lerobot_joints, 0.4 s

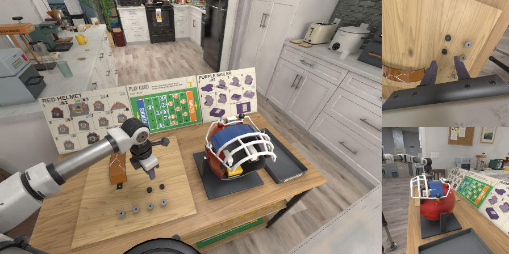R joints -59 90 93 127 91 87 4, 620 -33 146, 0 0 -100, -96 -29 0, 41. Torso joints 686. Base. Head -25 43. Camera 245 -35 703, 66 -31 -68, -43 -90 0
{"j1.pos": -58.6, "j2.pos": 90.5, "j3.pos": 93.0, "j4.pos": 127.3, "j5.pos": 91.3, "j6.pos": 87.5, "j7.pos": 4.2, "grip.pos": 37, "t1.pos": 685.8, "forward.pos": 0.0, "left.pos": 0.0, "turn_left.pos": 0.0, "pan.pos": -25.4, "tilt.pos": 43.0}

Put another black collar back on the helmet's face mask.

{"j1.pos": -60.7, "j2.pos": 84.9, "j3.pos": 103.5, "j4.pos": 125.0, "j5.pos": 102.4, "j6.pos": 82.6, "j7.pos": 7.5, "grip.pos": 37, "t1.pos": 684.7, "forward.pos": 0.0, "left.pos": -0.1, "turn_left.pos": 0.0, "pan.pos": -25.5, "tilt.pos": 43.0}
